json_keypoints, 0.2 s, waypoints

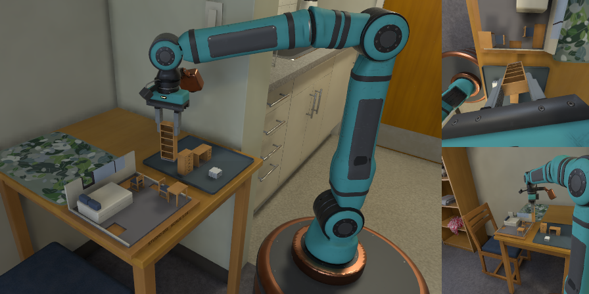R 439 422 942, 1 -1 -100, 90 44 0, 43. Camera -316 978 1395, 61 -63 -48, -70 -72 5
{"arm": {"points": [438.2, 422.7, 1062.0, 410.8, 407.7, 941.9, 467.2, 435.6, 942.0]}}

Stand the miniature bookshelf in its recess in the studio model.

{"arm": {"points": [428.1, 477.3, 1014.6, 402.7, 471.3, 894.5, 454.4, 482.9, 894.7]}}
